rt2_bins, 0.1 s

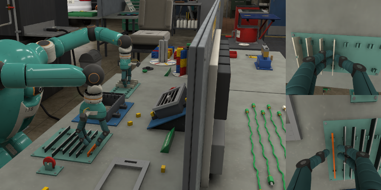R 580 -363 42, -5 0 -100, -100 1 5, 19, tips 0 -19 145, 12 17 147, -12 17 147. L 496 349 31, -1 5 -100, -1 -100 -5, 2, tips 0 10 145, 12 -9 147, -12 -8 147. Base. Camera 972 -1312 554, -21 92 -32, 97 22 0

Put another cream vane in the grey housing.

0 128 128 128 128 128 128 216 128 128 128 128 128 128 128 128 128 128 128 128 128 128 128 254 128 125 127 128 130 127 128 130 127 128 128 128
